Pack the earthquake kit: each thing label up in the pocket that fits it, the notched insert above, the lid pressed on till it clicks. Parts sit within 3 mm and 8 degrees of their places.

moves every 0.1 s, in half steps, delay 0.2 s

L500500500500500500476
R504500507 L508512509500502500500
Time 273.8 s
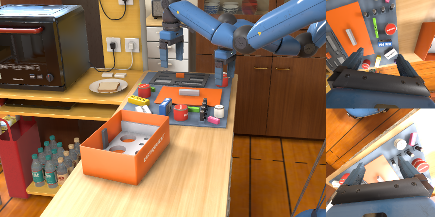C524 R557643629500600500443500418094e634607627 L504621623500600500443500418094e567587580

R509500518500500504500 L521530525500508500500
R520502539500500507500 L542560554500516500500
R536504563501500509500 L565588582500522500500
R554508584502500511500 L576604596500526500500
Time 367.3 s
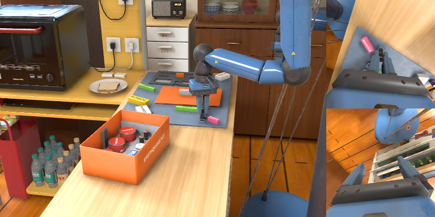C524 R625648674500600500457500409094e697586639 L532663597499600501402499480013e606611563

L452408410497516514500
L439440390493520512500
L431472378491522508500
L425492372489524505500
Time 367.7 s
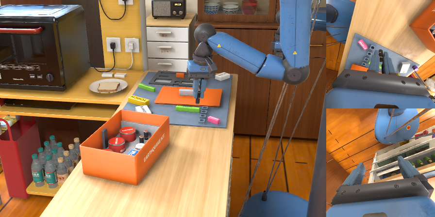C524 R625648674500600500457500409094e697586638 L527642587491600503401491487013e604611567

L425500372488524500500
L425500372490524495500
L425500372491524494500
L425502372493524493500
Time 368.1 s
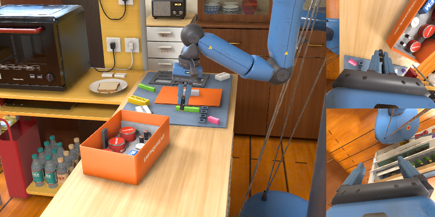C524 R625648674500600500457500409094e697586638 L510636558486599500401486507013e590612568

L425504372496524491500
L428502377498522489500
L436502389501520490500
L453500419502516492500
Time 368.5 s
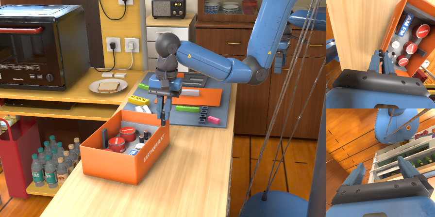C524 R625648674500600500457500409094e697586638 L494637530493600498403493525013e567607558

L470500450503510493500
L486500478
L496498493
hold
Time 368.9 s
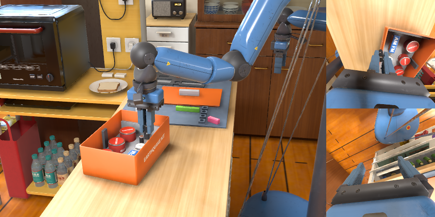C524 R625648674500600500457500409094e697586638 L483637513499600500406499535013e552599547

hold
B500499500
B502492500
B506480499
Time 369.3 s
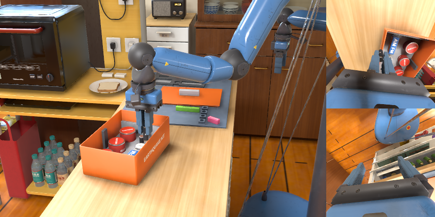C524 R625648674500600500457500409094e697586639 L482637511499600500407499536013e551598547

B511466499
L501492513497500499500 B514454499
B515447498
B516445498
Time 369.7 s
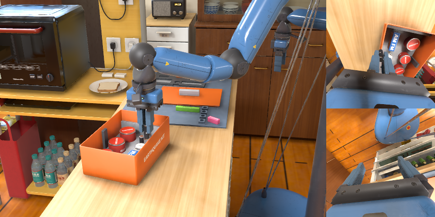C524 R626648678500600501457501410094e698586647 L483638516500600501407499536013e552598555

B516447498
B514453499
B510463499
B506477499
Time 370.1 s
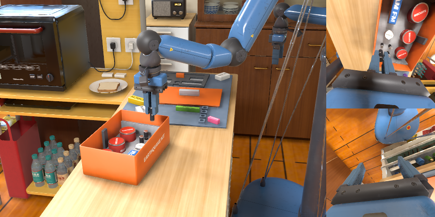C524 R630648705500600500457500410094e702586671 L486636543500600499407500537013e556598580

B503491499
hold
hold
hold
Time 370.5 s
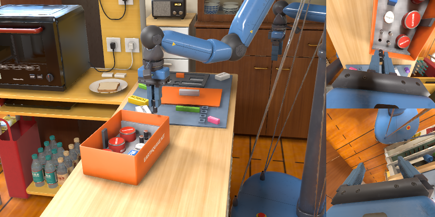C524 R633648719500600500457500410094e704586682 L488636558500600499407500537013e558598592

hold
hold
L507518503
L508546495500498500500
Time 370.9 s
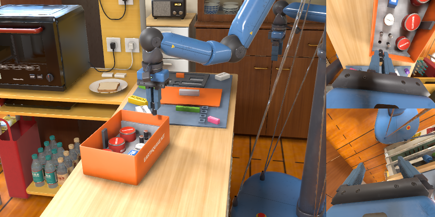C524 R632648717500600501457501410094e704586682 L488638556500600500407500537013e557598592

L505580492
L500600496
L500586500501500502500
L501556502
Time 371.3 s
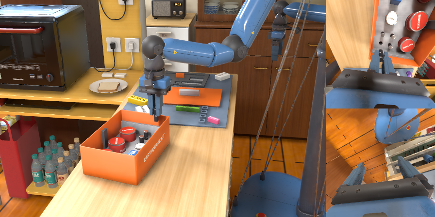C524 R633648718500600500457500410094e704586682 L489647557500600500407500536013e559599592

L501526502
L501508502
hold
hold
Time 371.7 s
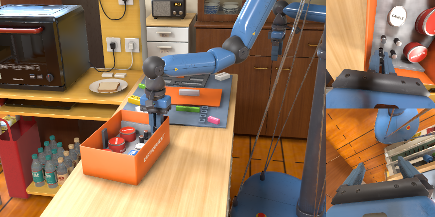C524 R633648718500600500457500410094e704586682 L489661556500600501407499536013e560600593

hold
hold
hold
hold
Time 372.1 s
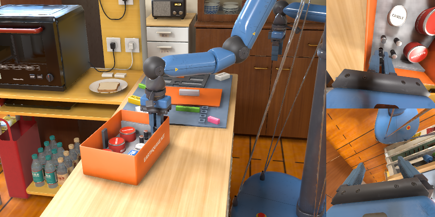C524 R633648718500600500457500410094e704586682 L489661556499600501407499536013e560600593

hold
hold
hold
hold
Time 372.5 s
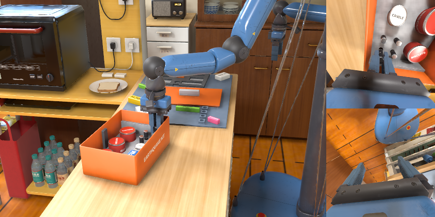C524 R633648718500600500457500410094e704586682 L489661556500600501407499536013e560600593

L501500497
L500502496502500499500
L499504498
L499506498
L500510500
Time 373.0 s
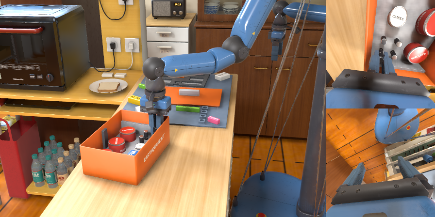C524 R633648718500600500457500410094e704586682 L489661556500600501407499536013e560600592

L500510500
L500510500
L500510500
L500510500
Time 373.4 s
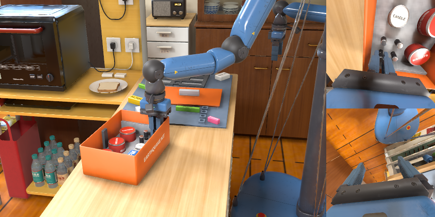C524 R633648718500600500457500410094e704586682 L489663556500600502407500536013e560599592

L500510500
L500510500
L500510500
L500506500
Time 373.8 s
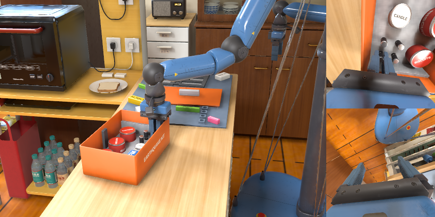C524 R633648718500600500457500410094e704586682 L489666556500600502407500536013e559599592

hold
hold
L500504500501500497510
L500504500499500498506
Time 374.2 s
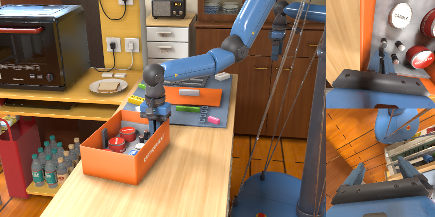C524 R633648718500600500457500410094e704586682 L489667556500600501407499536013e559599592

L500502500500500500500
hold
hold
hold
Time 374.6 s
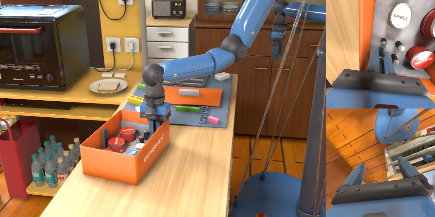C524 R633648718500600500457500410094e704586682 L489667556501600501407500536017e559599592

hold
hold
L503482501
L502460499
L500430500
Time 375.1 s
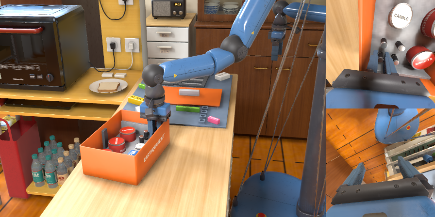C524 R633648718500600500457500410094e704586682 L489667556501600502407500536019e559599592

L500410500
L500414504
L500434512500498500500
L505464537500490500500
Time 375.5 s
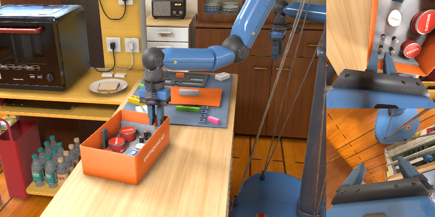C524 R633648718500600500457501410094e704586682 L489653556500600501407500536019e560599592

L511488565500480500500
L515498597499470498500
L520500623501462497500
L522500633502460499500
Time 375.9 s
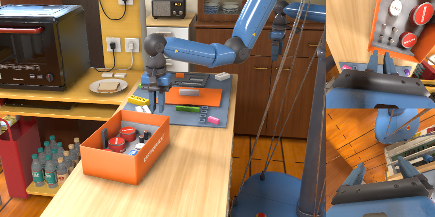C524 R633648718500600501457501410094e704586682 L491644566500600501403499526019e562601596

L521500636500460500500
L521500636500460500500
L521502636502458499500
L523502635502458499500
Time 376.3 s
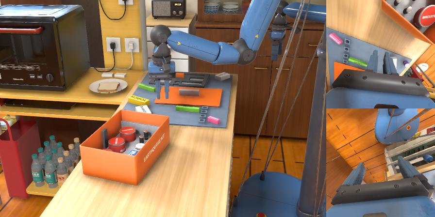C524 R633648718500600500457500410094e704586682 L495644596500600500400500496019e570606607

L521502636502458499500
L521504636502458499500
L519508637503460501500
L519514637503460501500
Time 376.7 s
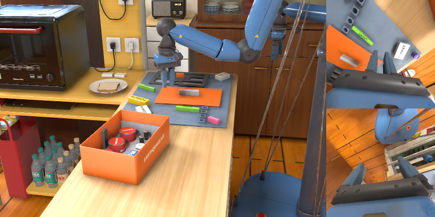C524 R633648718500600501457501410094e704586682 L500644625500600500407500464019e576608615

L521520636502458499500
L521524636502458499500
L519526637502458499500
L519528637500460500500
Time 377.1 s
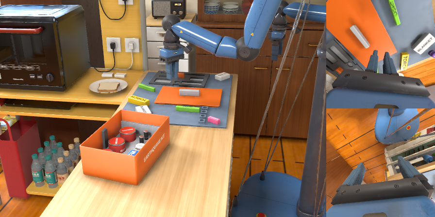C524 R633648718500600500457501410094e704586682 L505647651500600500420500440019e577608623

L520528639501460502500
L520528639503458501500
L519526637503458501500
L518520628503462501500
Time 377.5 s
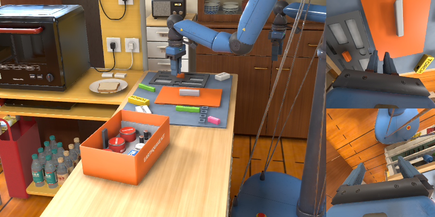C524 R633648718500600501457501410094e704586682 L510654685500600499445499416019e573605634

L517514615503466501500
L513510582502476499500
L506506551502486499500
L503502524501492502500
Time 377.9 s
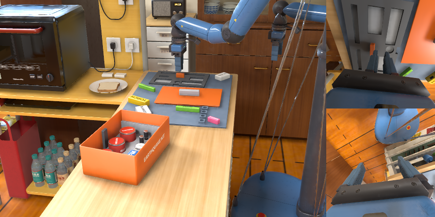C524 R633648718500600500457501410094e704586682 L514658709500600500468500405019e568598649

L500500507
hold
hold
hold
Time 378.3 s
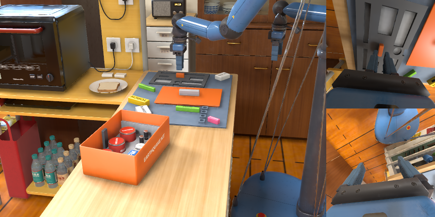C524 R633648718500600500457500410094e704586682 L515659715499600500475500403019e566595654

hold
hold
L500498500500500500509
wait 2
L500500500
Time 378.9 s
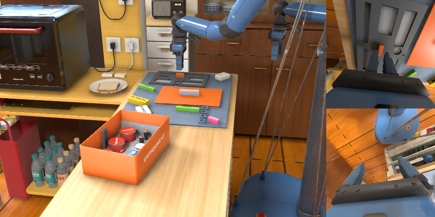C524 R633648718500600500457500410094e704586682 L515659715499600500475500403019e566595654

hold
hold
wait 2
L502512499502500499500
L502524499
